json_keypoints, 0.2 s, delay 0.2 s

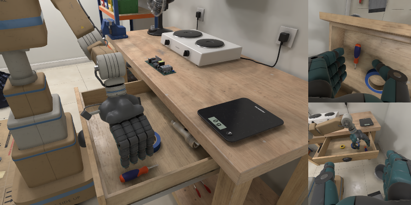R 654 8 332, 3 82 -57, 99 -9 -9, 156, tips 0 -96 181, 43 93 184, 14 93 184, -14 93 184, -43 93 184. L 692 353 90, 35 1 -94, -91 -23 -34, 85, tips 0 54 181, 43 -57 183, 14 -57 183, -14 -57 183, -43 -57 183. Camera 1160 247 564, -78 33 -54, 40 92 -1
{"right": {"points": [651.1, -90.4, 400.4, 566.7, 16.5, 340.3, 741.7, 0.2, 324.5], "thumb": [0.0, -95.8, 180.6], "index": [42.7, 92.9, 183.7], "middle": [14.2, 92.9, 183.7], "ring": [-14.2, 92.9, 183.7], "little": [-42.7, 92.9, 183.7]}, "left": {"points": [649.6, 352.1, 202.7, 643.6, 341.6, 72.3, 739.5, 365.3, 108.3], "thumb": [0.0, 53.6, 181.0], "index": [42.7, -57.3, 183.3], "middle": [14.2, -57.3, 183.3], "ring": [-14.2, -57.3, 183.3], "little": [-42.7, -57.3, 183.3]}}

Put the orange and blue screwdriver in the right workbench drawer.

{"right": {"points": [651.3, -90.6, 400.3, 567.0, 16.3, 339.9, 742.0, -0.1, 324.3]}, "left": {"points": [640.6, 346.9, 293.8, 633.4, 339.2, 161.2, 737.0, 364.4, 203.8], "thumb": [0.0, 61.4, 180.2], "index": [42.7, -59.0, 183.1], "middle": [14.2, -59.0, 183.1], "ring": [-14.2, -59.0, 183.1], "little": [-42.7, -59.0, 183.1]}}
